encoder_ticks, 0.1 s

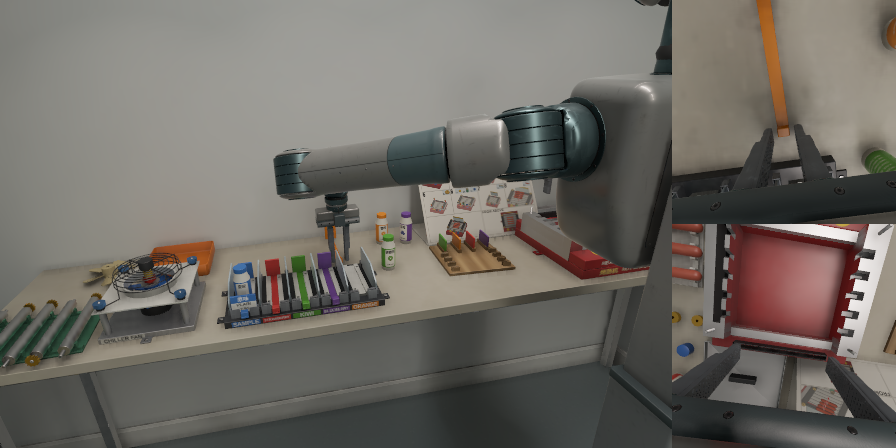R joints 96 50 -103 103 -88 81 -127, 604 -300 169, 0 0 -100, 0 100 0, 128. L joints 73 60 -91 87 -98 73 28, 604 471 23, 0 0 -100, 0 -100 0, 32. Torso joints 790. Base. Camera -518 654 601, 91 -14 -38, -18 -98 -6
3142,2611,877,3218,1047,2970,599,128,2878,2733,1009,3039,935,2881,2366,32,790,0,0,2048

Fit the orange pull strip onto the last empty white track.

3142,2612,877,3218,1047,2970,600,128,2871,2730,1008,3035,931,2872,2365,32,790,0,0,2048
